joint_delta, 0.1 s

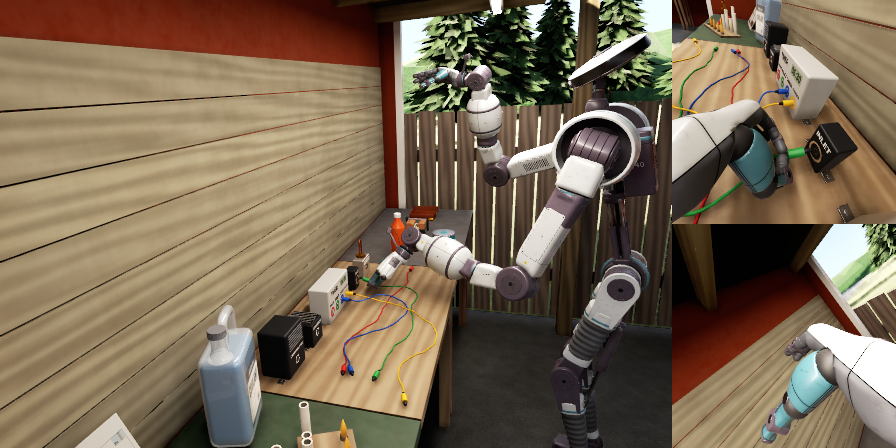R joints 75 10 -19 117 0 -90 93, 745 -81 1611, 80 56 -20, 60 -76 25, 119, tips 21 -14 152, 30 130 154, 6 130 155. L joints 28 14 -12 89 -26 -86 129, 750 372 832, 65 7 -76, 26 -95 14, 0, tips 24 -45 134, 28 -66 136, 9 -55 82. Torso joints 555. Base. Camera -206 1795 1599, 59 -76 -28, -80 -60 -7

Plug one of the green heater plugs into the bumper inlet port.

Rt500500500m500500500 L501505497501508510488500t500496498i501504498m500500501
